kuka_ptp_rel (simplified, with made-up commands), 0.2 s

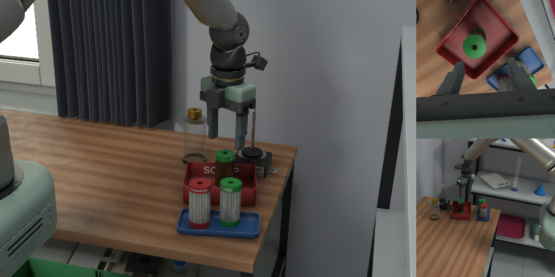R joints 10 56 -17 86 22 41 -9, 588 -213 840, 0 0 -100, -47 -88 0, 64. Torso joints 581. Base. Camera -535 -497 1336, 88 25 -40, 28 -96 2

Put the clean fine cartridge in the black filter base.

PTP_REL {A1 1.03, A2 -3.08, A3 -1.38, A4 6.94, A5 2.60, A6 -3.09, A7 -1.45}
SET_torso({t1 -0.9})
